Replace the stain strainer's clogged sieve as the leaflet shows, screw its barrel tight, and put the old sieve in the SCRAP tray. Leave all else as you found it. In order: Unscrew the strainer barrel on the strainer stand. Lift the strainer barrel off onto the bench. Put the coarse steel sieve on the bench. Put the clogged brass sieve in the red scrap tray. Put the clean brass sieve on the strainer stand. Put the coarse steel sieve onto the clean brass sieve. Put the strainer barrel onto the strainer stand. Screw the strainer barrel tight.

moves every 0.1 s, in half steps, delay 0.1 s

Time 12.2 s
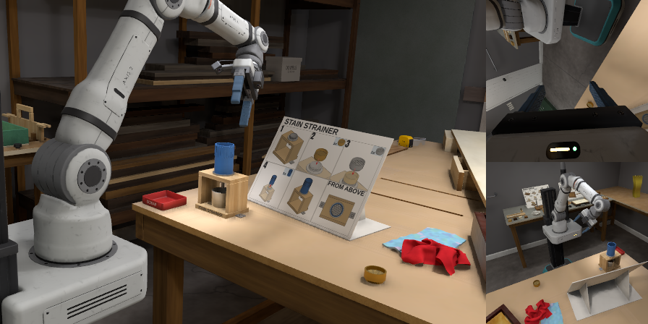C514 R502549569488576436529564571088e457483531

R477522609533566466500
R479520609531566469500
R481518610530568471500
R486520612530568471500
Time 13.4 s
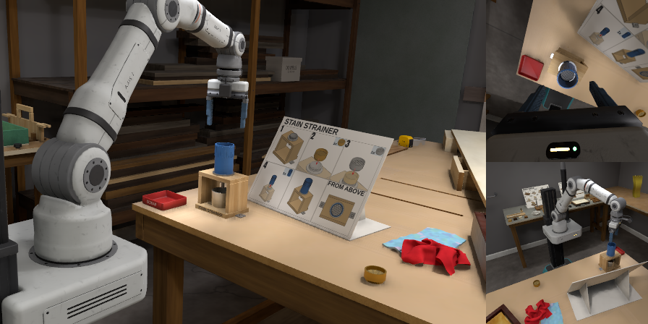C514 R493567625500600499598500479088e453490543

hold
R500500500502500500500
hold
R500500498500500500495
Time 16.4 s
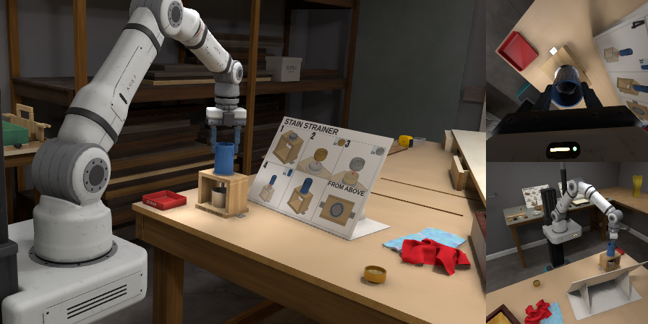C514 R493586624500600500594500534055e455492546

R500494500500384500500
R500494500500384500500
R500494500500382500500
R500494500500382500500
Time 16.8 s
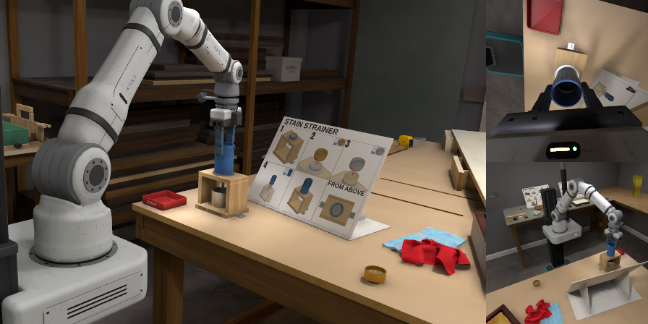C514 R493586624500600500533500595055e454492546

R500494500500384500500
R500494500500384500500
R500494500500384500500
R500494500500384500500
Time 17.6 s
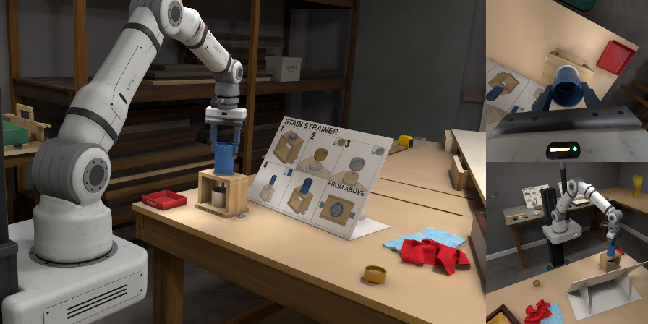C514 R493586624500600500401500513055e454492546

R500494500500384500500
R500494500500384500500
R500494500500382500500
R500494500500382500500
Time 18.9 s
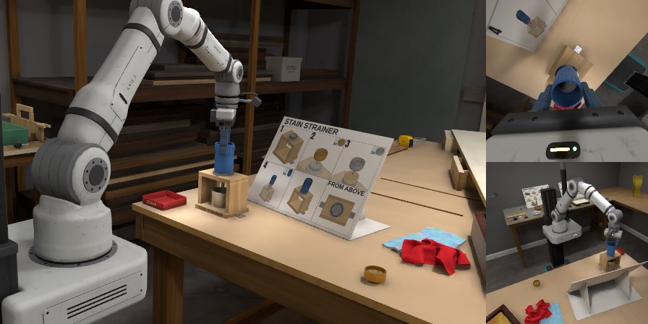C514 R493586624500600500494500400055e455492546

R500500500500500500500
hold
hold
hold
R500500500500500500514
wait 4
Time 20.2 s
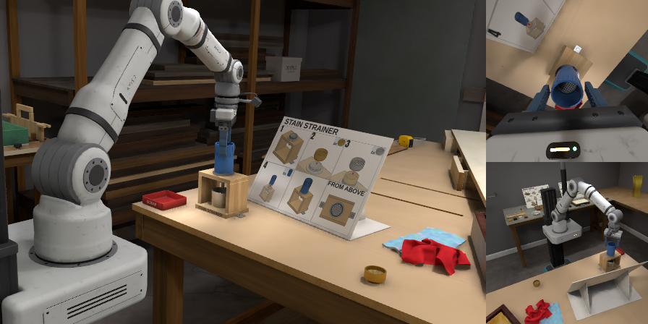C514 R493586624500600500485500401069e455492546

R500496500500616500500
R500498500500618500500
R500500500500618500500
R500500500500618500500
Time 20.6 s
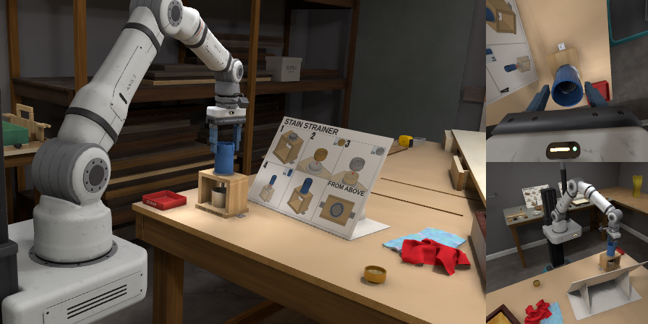C514 R493585624500600500421500438069e454492546

R500500500500618500500
R500500498500618500500
R500500498500616500500
R500500500500616500500
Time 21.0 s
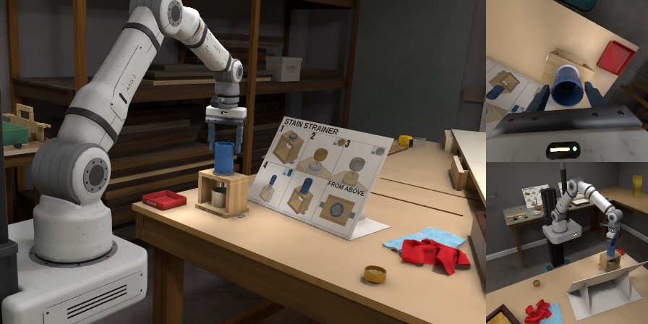C514 R493585624500600500406500533069e454492546

R500500500500618500500
R500500500500618502500
R500500500502618502500
R500500500500618500500
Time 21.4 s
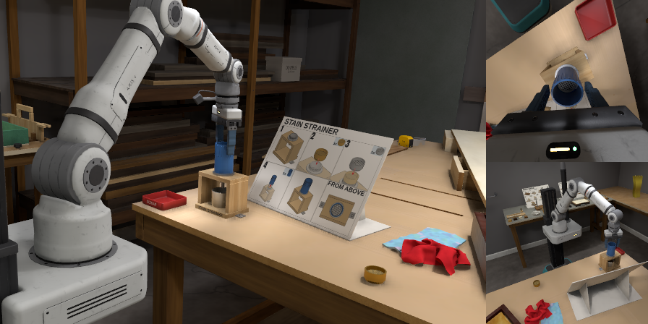C514 R493585624500600500467500594069e455492546

R498498500500618500500
R498500500500618500500
R500500498500618500500
R500500500500618500500
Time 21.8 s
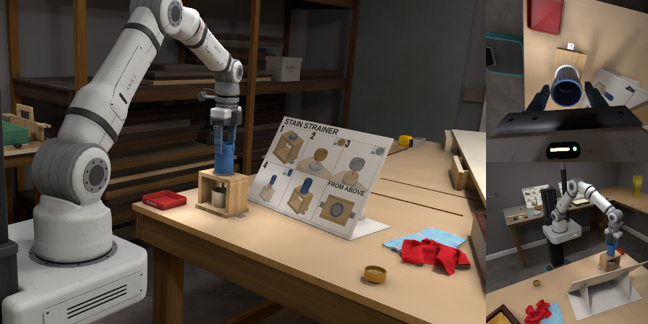C514 R493585624500600500553500585069e454492546

R500500500500618500500
R500500500500606500460
R500500500500562500460
R500498500500520500460
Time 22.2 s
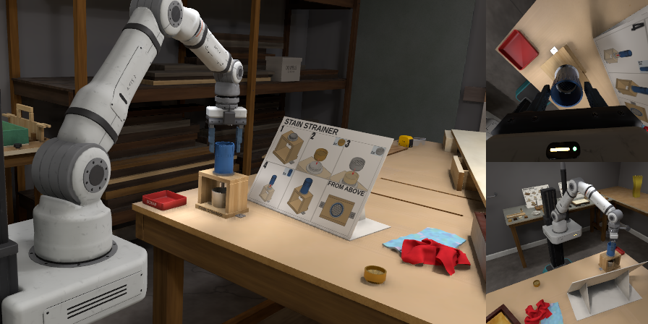C514 R493586624500600500597500526067e455492546

R500498500500502500460
R500498500502500500490
R500498500502500500490
R500498500500488500490
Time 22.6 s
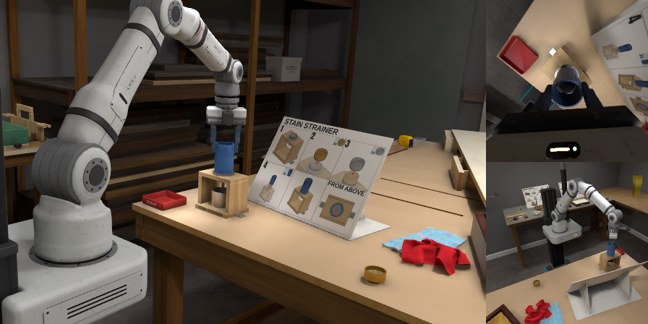C514 R493586624500600500599500517056e455492546

R500498500500446498500
R500496500500404498500
R500496500500386498500
R500496500500384498500
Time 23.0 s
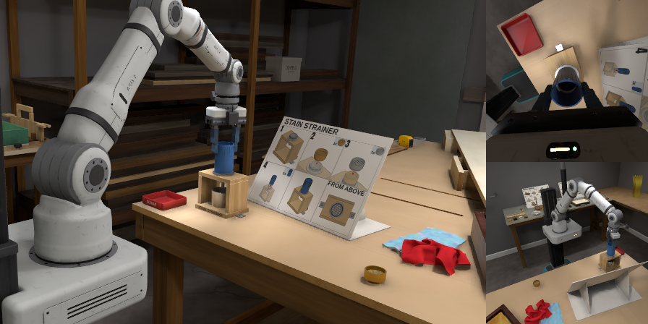C514 R493586624500600500578500562056e455492546

R500494500500384500500
R500494500500382500500
R500494500500382500500
R500494500500384500500
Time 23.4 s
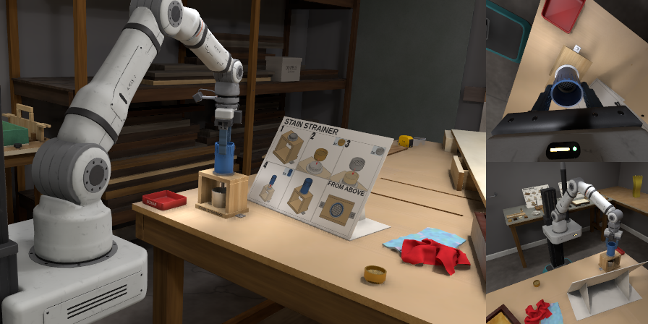C514 R493585624500600500501500600056e454492546

R500494500500384500500
R500494500500384500500
R500494500500384500500
R500494500500382500500
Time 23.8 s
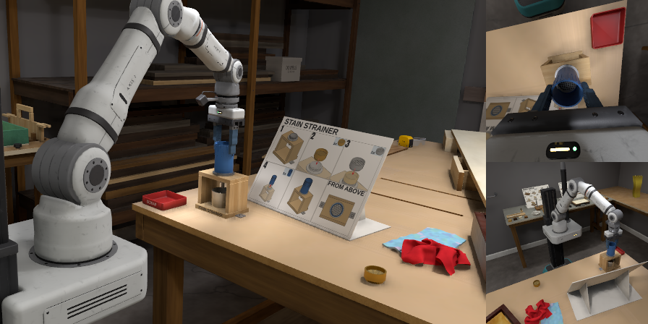C514 R493585624500600500424500565056e454492546

R500494500500382500500
R500494500500384500500
R500494500500384500500
R500494500500382500500
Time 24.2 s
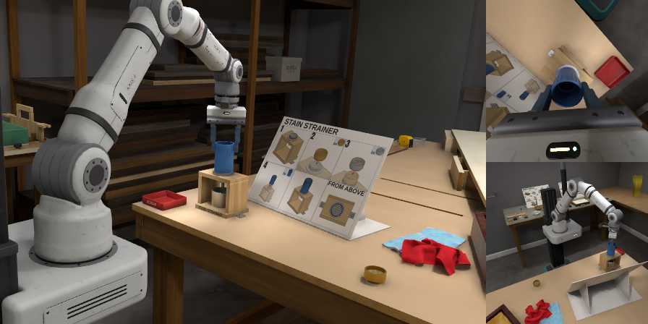C514 R493585624500600500402500482056e454492546

R500494500500382500500
R500494500500384500500
R500494500500384500500
R500494500500384500500
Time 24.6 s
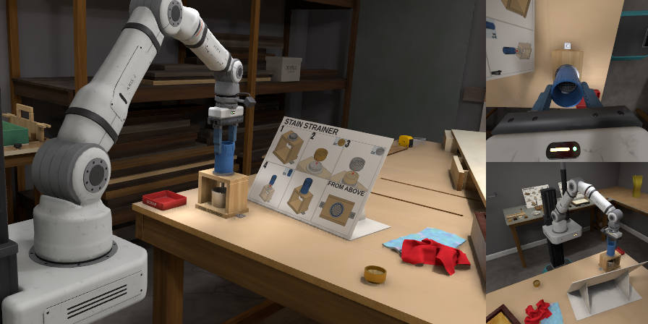C514 R493585624500600500443500418056e454492546

R500494500500384500500
R500494500500394500500
R500494500500436500500
hold
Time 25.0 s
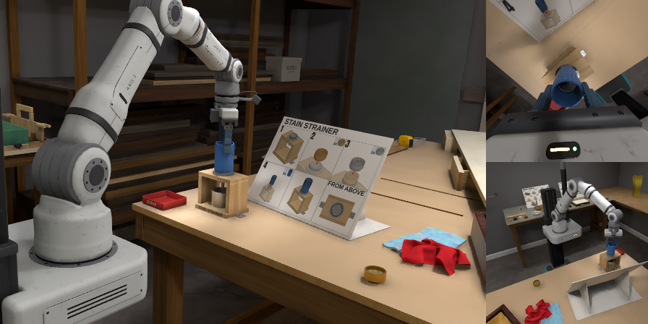C514 R493585624500600500529500404056e454492546

hold
R500500500500500500500
hold
hold
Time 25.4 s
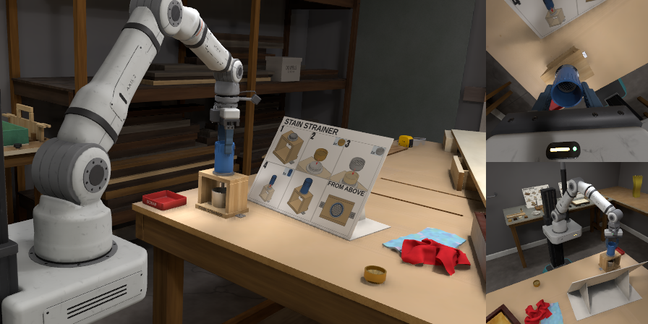C514 R493585624500600500533500406056e454492546

hold
hold
R500500500500500500500
hold
hold
hold
R500500500500500500513
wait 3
R500498500500516500500
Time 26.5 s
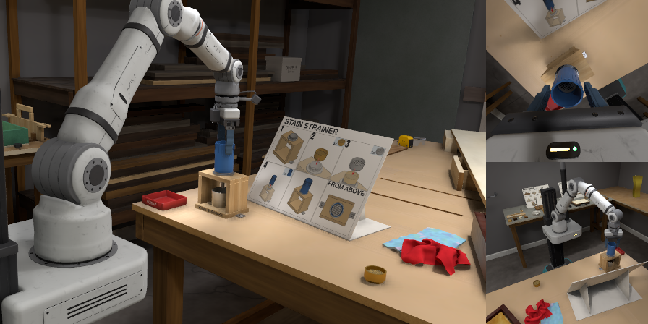C514 R493585624500600500533500406069e454492546

R500496500500560500500
R500496498500600500500
R500496498500616500500
R500498500500618500500
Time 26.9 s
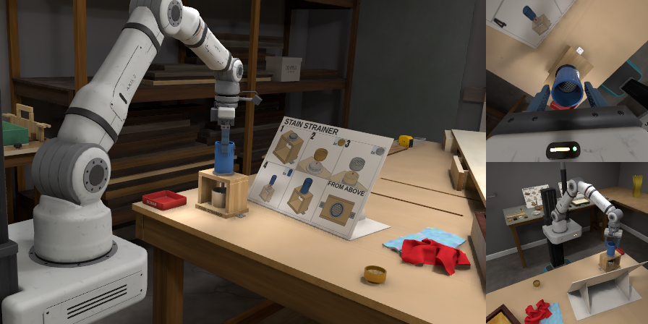C514 R493585624500600500503500400069e454492546

R500500500500618500500
R500502500500618500500
R500500500500618500500
R500500500500618500500
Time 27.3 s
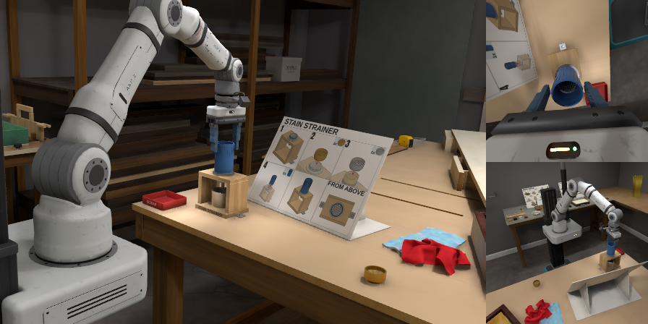C514 R493585624500600500417500444069e454492546

R500500498500616500500
R500500498500616500500
R500500500500618500500
R500500500500618500500
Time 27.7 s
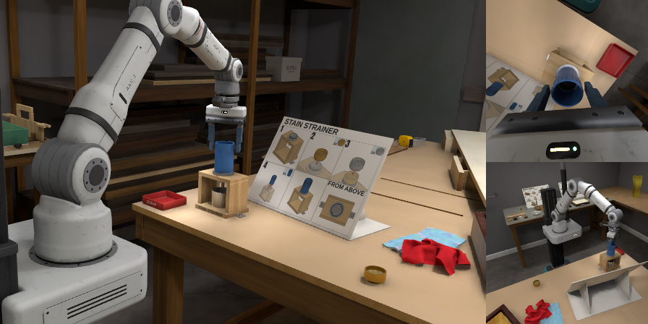C514 R493585624500600500404501529069e454492546

R498500500502618500500
R498498500502618500500
R500498500500618502500
R502500500500618502500
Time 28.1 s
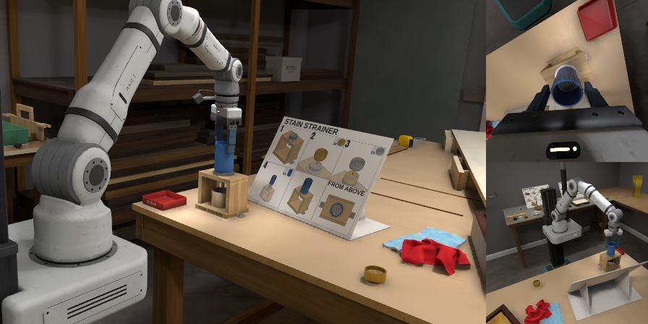C514 R493585624501600500463500593069e454491546

R500502500500618500500
R498500498500618500500
R500500500500618500500
R502500500500602500460
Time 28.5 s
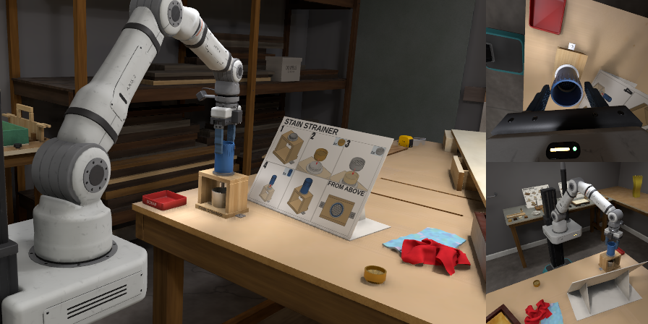C514 R492585624500600500549500587069e454492546

R500500500500558500460
R498498500500518500460
R500498500500502500460
R500498500502500500490
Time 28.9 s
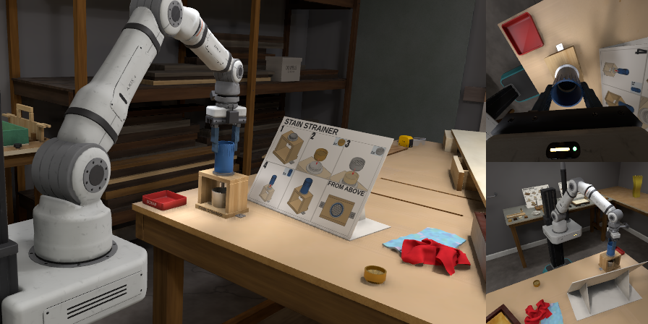C514 R493585624500600500584500554055e455492546

R500498500502498500490
R500498500500484500490
R500498500500442498500
R500496500500402498500
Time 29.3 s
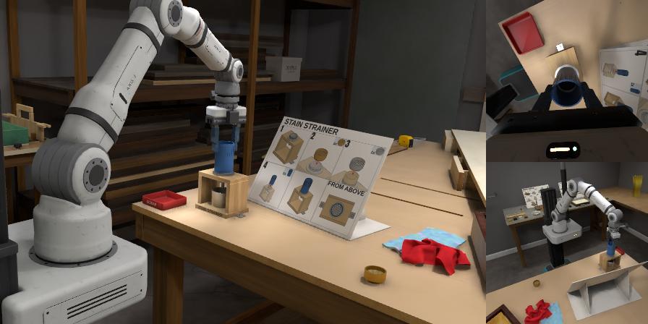C514 R493585624500600500581500558055e455492546

R500496500500386498500
R500496500500382500500
R500494500500382500500
R500494500500384500500
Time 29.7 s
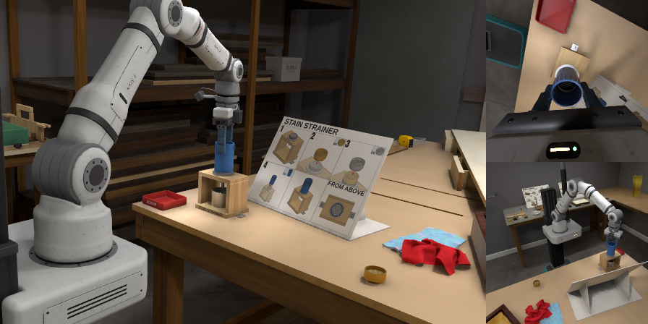C514 R493585624500600500514500599055e454492546

R500494500502384500500
R500494500502384500500
R500494500500384500500
R500494500500382500500
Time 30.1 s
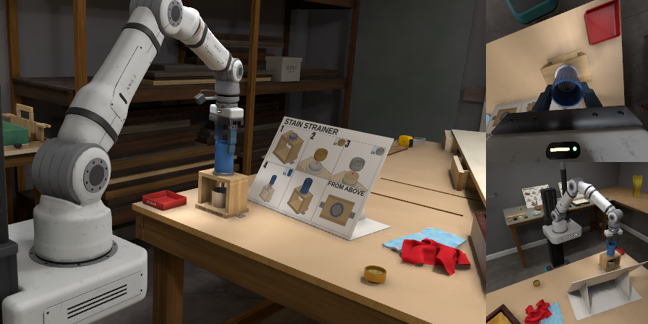C514 R493585624500600500433500574055e454492546

R500494500502382500500
R500494500500384500500
R500494500500384500500
R500494500500384500500
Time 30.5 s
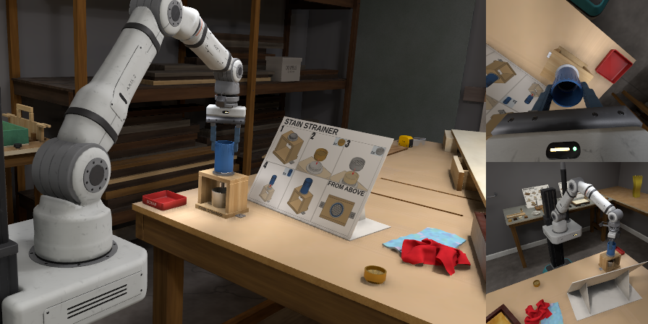C514 R493585624500600500400500495055e454492546

R500494500500384500500
R500494500500382500500
R500494500500382500500
R500494500500384500500
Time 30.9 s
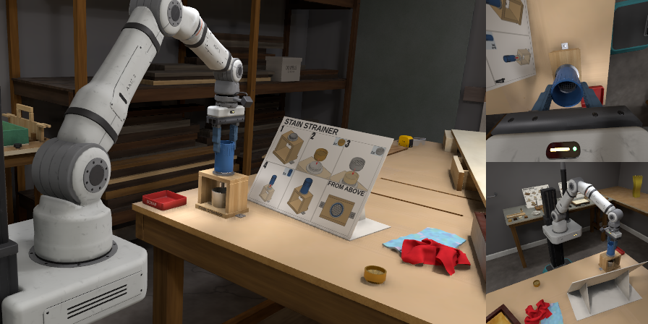C514 R493585624500600500441500419055e454492546

R500494500500384500500
R500494500500384500500
R500494500500384500500
R500494500500398500500
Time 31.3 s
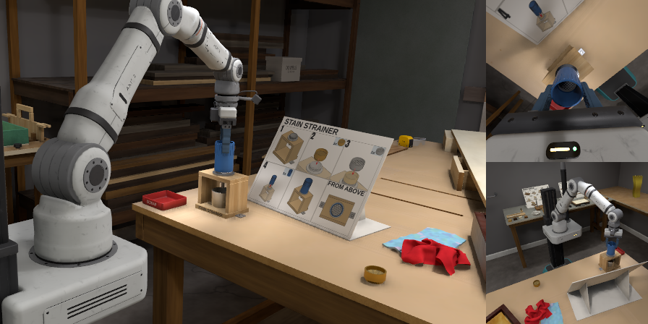C514 R493584624500600500525500403055e454491545

R500494500500440500500
hold
hold
R500500500500500500500
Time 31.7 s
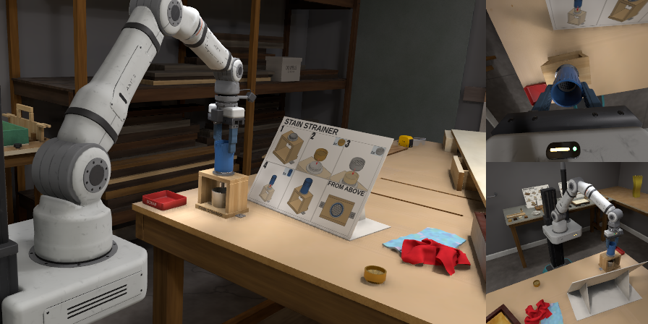C514 R493584624500600500567500426055e454491545

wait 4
R500500500500500500500
hold
hold
hold
R500500500500500500514
hold
hold
hold
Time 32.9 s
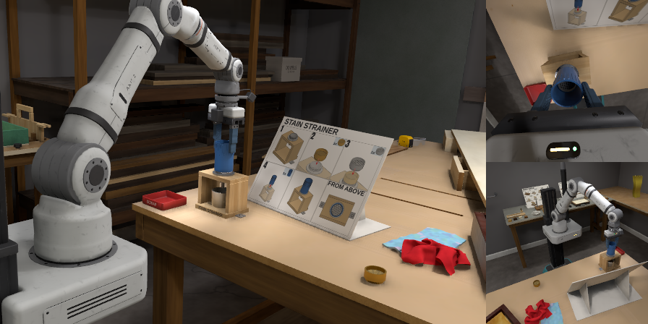C514 R493584624500600500568500426062e454492545

hold
hold
R500498500500518500500
R500496500500564500500
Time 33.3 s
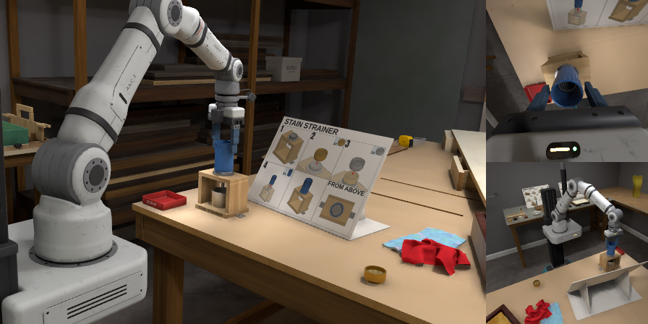C514 R493584624500600500566500425069e454492546

R500496500500600500500
R500496500500610500500
R500498500500612500500
R500500498500614500500
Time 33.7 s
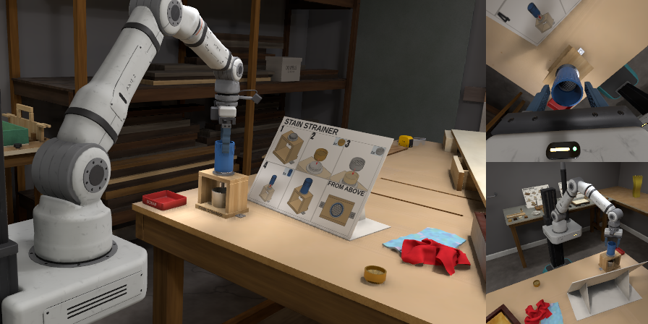C514 R493584624500600500500500400069e454491545

R500500498500614500500
R500500500500612500500
R500500500500612500500
R500500500500612500500
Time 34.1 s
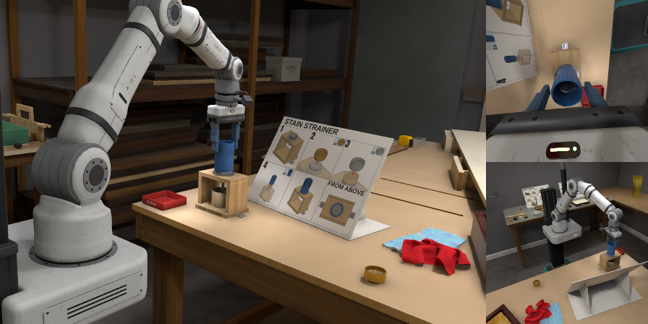C514 R493584624500600500432500427069e454491545

R500500500500614500500
R500500500500614500500
R500500500500612500500
R500500500500612502500
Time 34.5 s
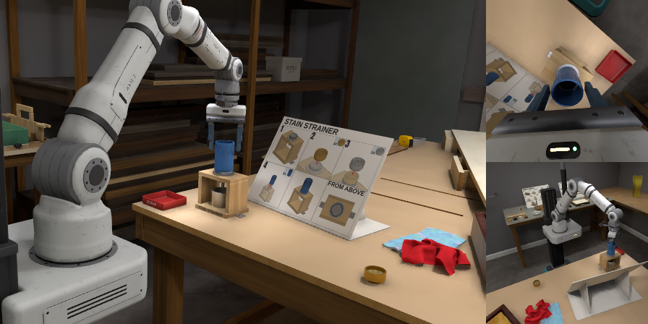C514 R493584624500600500401500515069e454491545

R500500498500614502500
R500500498500614500500
R500500500500612500500
R498500500500612500500
